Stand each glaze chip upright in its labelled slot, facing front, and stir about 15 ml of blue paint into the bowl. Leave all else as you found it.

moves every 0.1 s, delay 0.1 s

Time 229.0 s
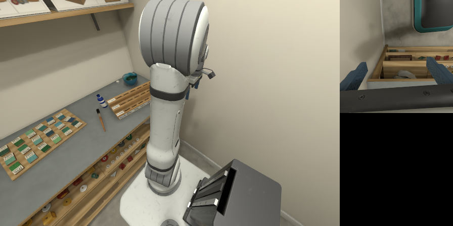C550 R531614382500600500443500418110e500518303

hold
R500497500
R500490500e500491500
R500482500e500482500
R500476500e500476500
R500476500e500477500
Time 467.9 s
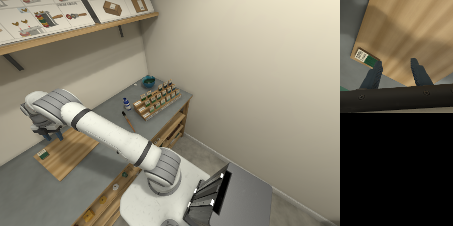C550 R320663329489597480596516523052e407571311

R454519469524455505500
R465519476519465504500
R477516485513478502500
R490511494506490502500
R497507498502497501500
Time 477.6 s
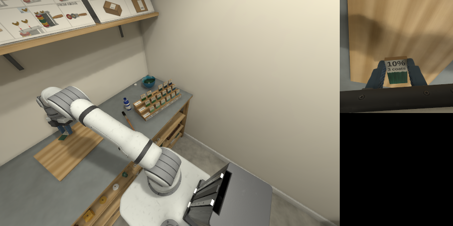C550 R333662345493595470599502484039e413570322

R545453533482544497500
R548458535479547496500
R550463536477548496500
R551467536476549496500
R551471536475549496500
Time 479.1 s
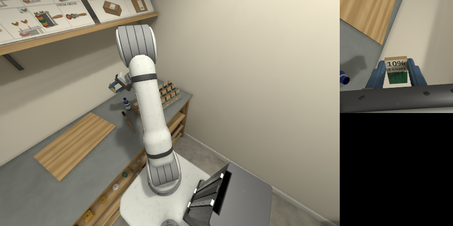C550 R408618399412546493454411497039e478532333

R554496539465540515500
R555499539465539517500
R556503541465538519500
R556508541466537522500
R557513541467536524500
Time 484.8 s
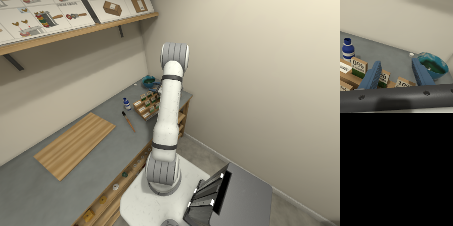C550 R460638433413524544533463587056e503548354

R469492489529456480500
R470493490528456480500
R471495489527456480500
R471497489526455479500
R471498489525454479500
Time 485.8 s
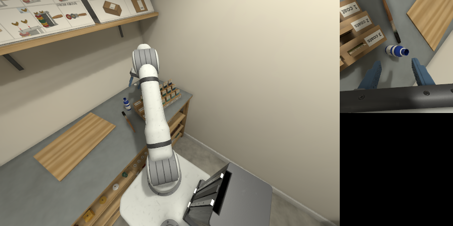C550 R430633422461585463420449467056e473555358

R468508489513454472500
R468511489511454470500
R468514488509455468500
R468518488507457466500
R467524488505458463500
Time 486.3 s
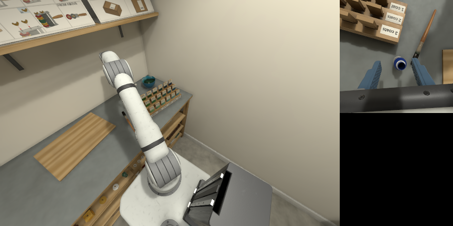C550 R413638417533592481463495407056e444565352

R469532489503461462500
R472544490502467464500
R479548492501475470500
R489538495500486482500
R497523499500495492500
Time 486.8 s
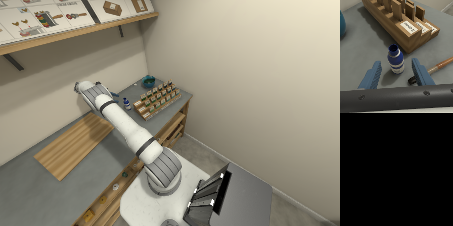C550 R399655412580556523526502403056e418589343

R503511502500499498500
R503507502
hold
hold
hold
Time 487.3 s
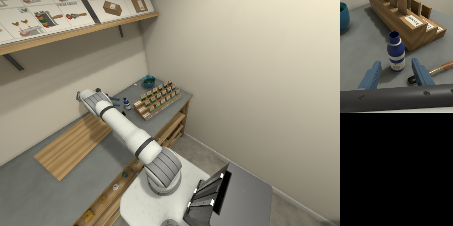C550 R398662412583550527531500405056e416596342

R507504502
R514510505
R524515508
R529518509
R530518509
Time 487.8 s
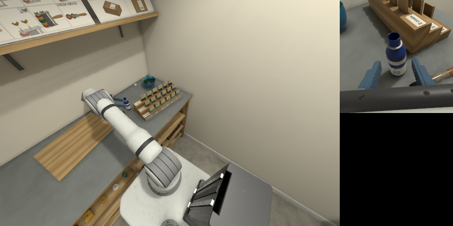C550 R405667415583550527531500405056e418595344

R527516509
R519512506
R512507504
R505503501
R502501500
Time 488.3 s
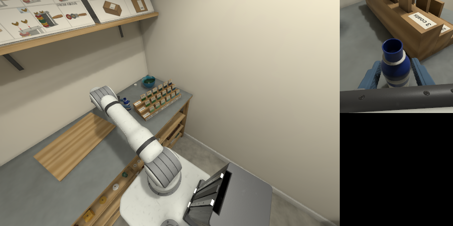C550 R415673418582550527531500405056e422592348

hold
R500499500
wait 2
R500500500500500500460
R500500500500500500460
R500500500500500500460
R500500500500500500460
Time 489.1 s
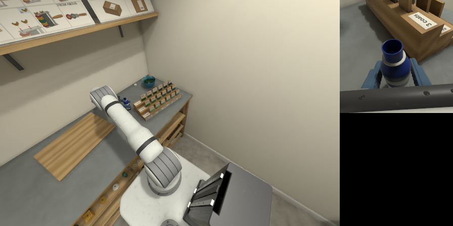C550 R415673418582550526531500405044e422592348

R500500500500500500460
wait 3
R500498500
R500494500
R501487503500499500500
R502478509500498500500
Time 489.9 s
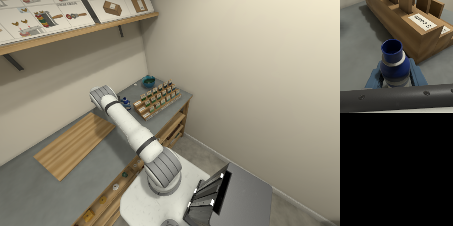C550 R415672418582550527531500405040e422592348

R505473523500495500500
R508474540500491501500
R510477553501488502500
R510481559502486505500
R510485560502485508500
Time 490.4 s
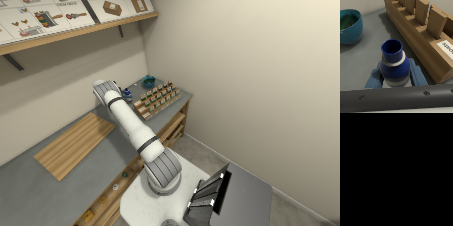C550 R418660436577551537543501410040e427587351

R510488561502485511500
R509490561502486513500
R508492561502485516500
R508494561501485519500
R508495560499485523500
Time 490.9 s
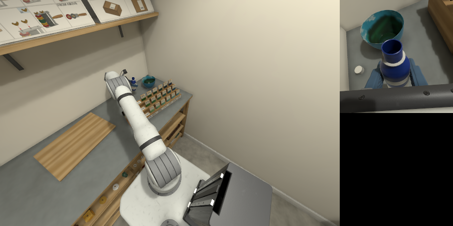C550 R423655466553565555562515423040e438586359

R506498556498486526500
R504500550497488530500
R501501538496490532500
R499502525495493533500
R498501514494496533500
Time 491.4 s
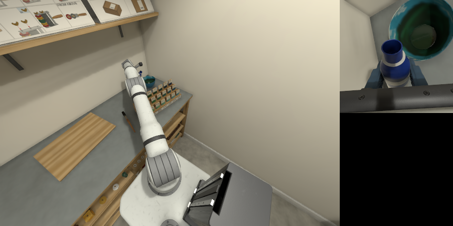C550 R425655490505582557562542434040e454593370

R499500506493498534500
R501498502493499532500
R502496500494499527500
R501496500496500521500
R500498500497500514500
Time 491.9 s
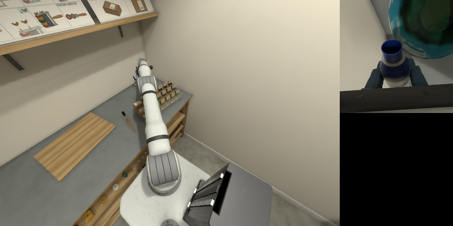C550 R426654493461579548537561430040e468594375

R499499500498500508500
hold
hold
hold
hold
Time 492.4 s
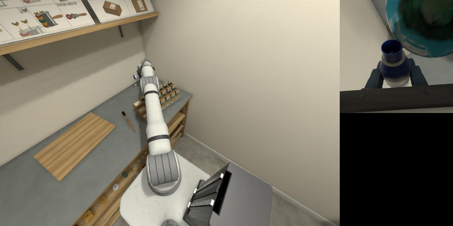C550 R426654493454576546530563428040e471595376

hold
hold
R500499499500500501500
hold
hold
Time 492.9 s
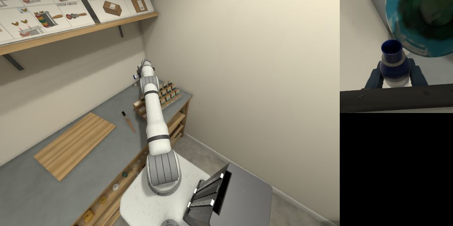C550 R425654493453575546530563428040e471594376

R500499500
hold
R500499501500500501500
R501499502499500504500
R501499503498500506500
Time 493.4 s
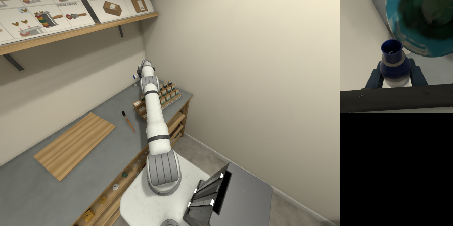C550 R425654493452575546529563428040e472595376

R501500502498500508500
R499499500499500508500
R500498499499500507500
R500498500499500504500
hold
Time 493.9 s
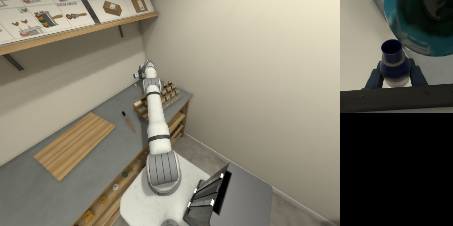C550 R425654494444570544521564426040e474598377

R499500500500499501500
hold
R501500500500500500500
R500499500
hold
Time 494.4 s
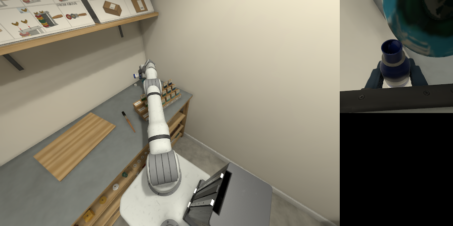C550 R425654494443569544521564426040e475599378

R500499499
hold
hold
hold
hold
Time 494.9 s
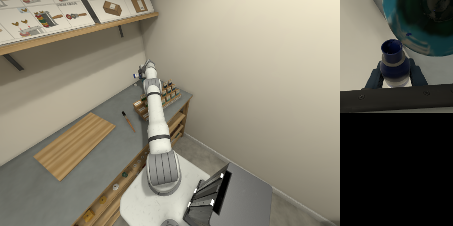C550 R425654494443569544521564426040e475599378

hold
hold
hold
hold
hold
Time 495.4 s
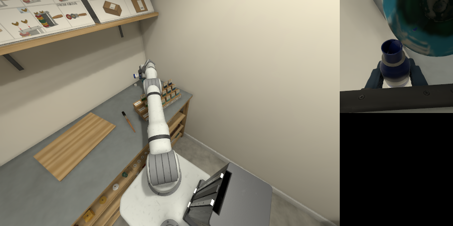C550 R425654494443569544521564426040e475599378

hold
hold
hold
hold
hold
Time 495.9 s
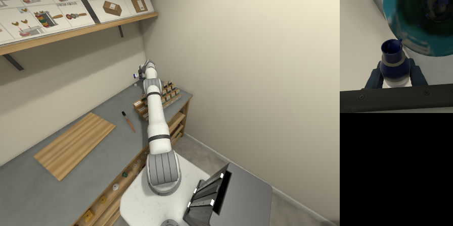C550 R425654494443569544521564426040e475599378

hold
hold
hold
hold
hold
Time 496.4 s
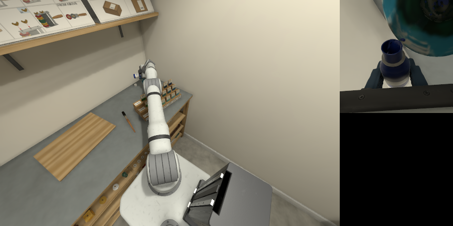C550 R425654494443569544521564426040e475599378

hold
hold
hold
R500499500500500501500
R500499500500500502500
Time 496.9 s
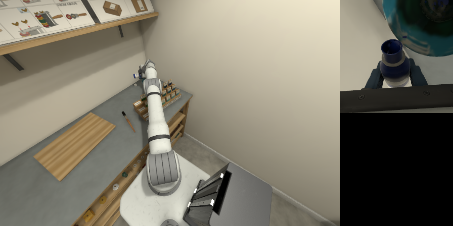C550 R425654494443569544521564426040e475599378

R500500500499500502500
hold
hold
hold
hold
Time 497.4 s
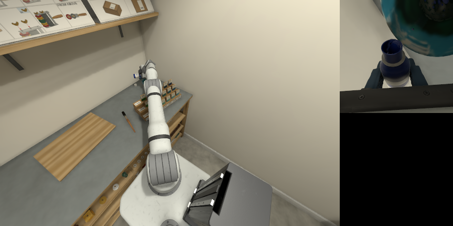C550 R425654494441569543520564426040e475600378

hold
hold
hold
hold
hold
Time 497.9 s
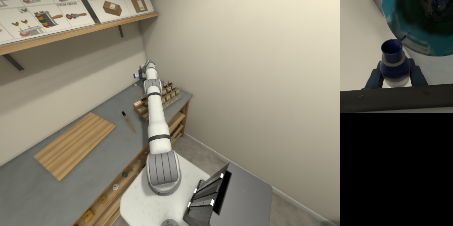C550 R425654494441569543520564426040e475600378

hold
hold
hold
hold
hold
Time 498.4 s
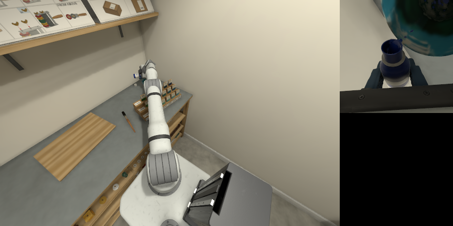C550 R425654494441569543520564426040e475600378

hold
hold
hold
hold
hold
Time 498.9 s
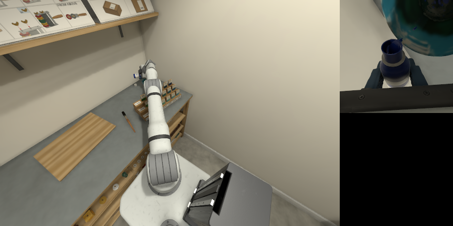C550 R425654494441569543520564426040e475600378

hold
hold
hold
hold
hold
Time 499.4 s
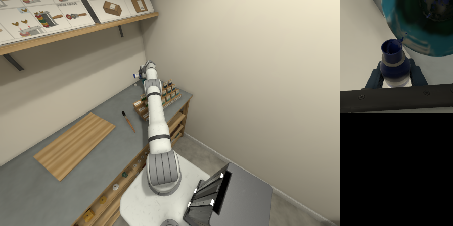C550 R425654494441569543520564426040e475600378

hold
hold
hold
hold
hold
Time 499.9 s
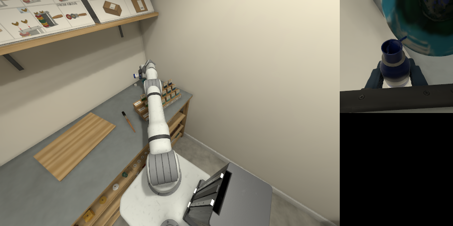C550 R425654494441569543520564426040e475600378

hold
R500499499500500501500
R500499499500500502500
R501499500500500502500
hold
